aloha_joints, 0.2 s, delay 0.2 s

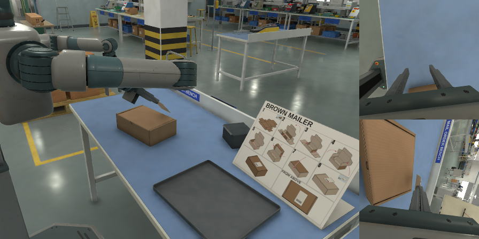R joints 84 25 -106 132 -156 99 20, 598 -69 188, 79 -1 -62, 62 0 79, 0. L joints 75 51 -80 109 81 -91 -32, 570 288 141, 0 0 -100, 100 2 0, 70. Torso joints 753. Base. Camera -145 -1063 684, 61 67 -43, 74 -67 1
[1.310, 0.892, -1.392, 1.903, 1.411, -1.597, -0.561, 0.54, 1.460, 0.430, -1.844, 2.296, -2.715, 1.734, 0.342, 0.00, 0.753, 0.000, 0.000, 0.000]

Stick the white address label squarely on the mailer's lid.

[1.310, 0.890, -1.392, 1.903, 1.409, -1.597, -0.559, 0.54, 1.510, 0.296, -1.934, 2.330, -2.694, 1.764, 0.460, 0.00, 0.753, 0.000, 0.000, 0.000]
